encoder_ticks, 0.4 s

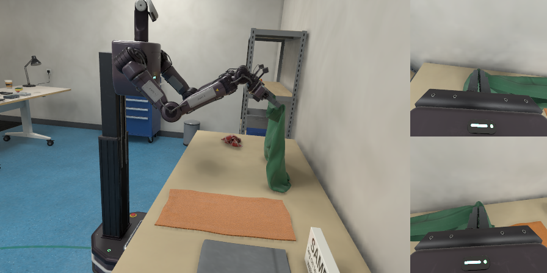R joints 42 4 -15 83 5 -68 12, 768 -169 1196, 84 -4 -55, -4 -100 0, 2. L joints 42 4 -17 83 7 -68 13, 766 159 1196, 84 4 -55, 5 -100 0, 4. Torso joints 846. Base. Camera 598 -1482 1417, -11 95 -29, 99 14 6
2525,2097,1874,2993,2108,1277,2188,2,2528,2096,1853,2994,2130,1272,2191,4,846,0,0,2048

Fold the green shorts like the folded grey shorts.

2421,2121,1859,3106,2126,1225,2195,0,2421,2123,1840,3109,2145,1226,2194,6,846,0,0,2048
